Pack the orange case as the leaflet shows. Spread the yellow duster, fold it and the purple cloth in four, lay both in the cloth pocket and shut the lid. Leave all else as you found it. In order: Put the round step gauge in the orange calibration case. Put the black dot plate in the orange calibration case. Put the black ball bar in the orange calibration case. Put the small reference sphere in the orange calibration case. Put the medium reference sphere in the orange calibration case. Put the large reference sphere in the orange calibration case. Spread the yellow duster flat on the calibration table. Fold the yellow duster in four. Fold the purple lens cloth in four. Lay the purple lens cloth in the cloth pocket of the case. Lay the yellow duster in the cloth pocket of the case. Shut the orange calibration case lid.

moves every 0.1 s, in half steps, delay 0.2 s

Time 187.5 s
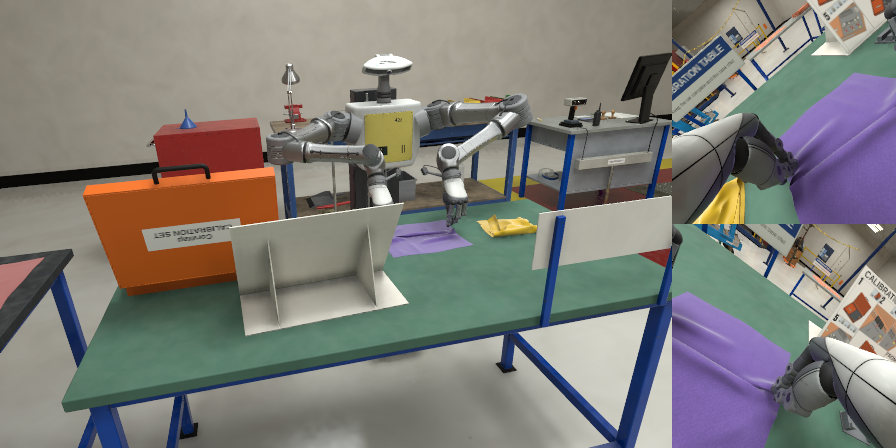C522 R536645595501600500512500401000t518547633i526553635m506546630r489546561e447581637 L593645602500600500488500599000t518453634i527446636m506454631r489455563e664563669

Rr500500503 Lt502491497i498505498m500496502r500499497
Rr500499504 L500498503t501497499i499502499m500494504r500499497
Rr500499504 Lt500501500i500500499m500492505
Rt500500499r500499503 L500498503r500500502
Ri501503501 Lt500501500i501499500m500492504r500501503
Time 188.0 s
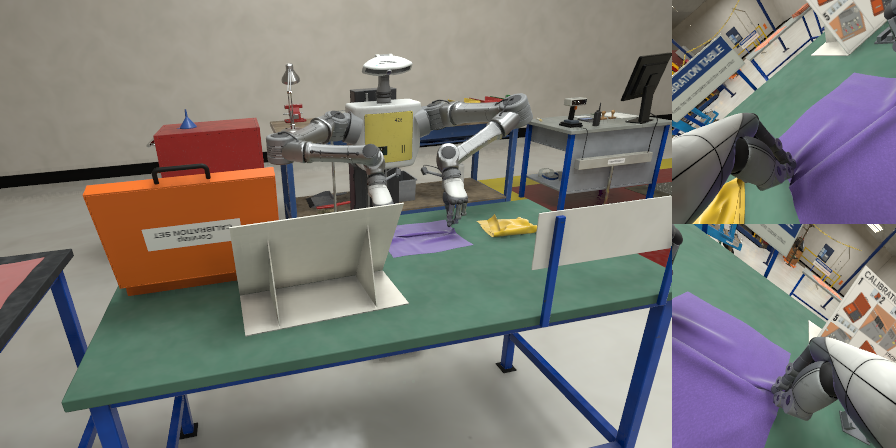C522 R536645595501600500512500401000t517543633i526553635m506552634r489545562e447581637 L593645602500600500488500599000t518453634i526445636m506454631r489455563e664563669

Lt500501499r500501504
Rr500500501
Ri501502500 Lt500499499
Rt501505498i500499499m500497499 Lt501497499i500498500m500499500r500500499
R501496501t501504499i501504501m500499499r500500501 L500498503500498500500t500499499i502493502m500498500r500500499
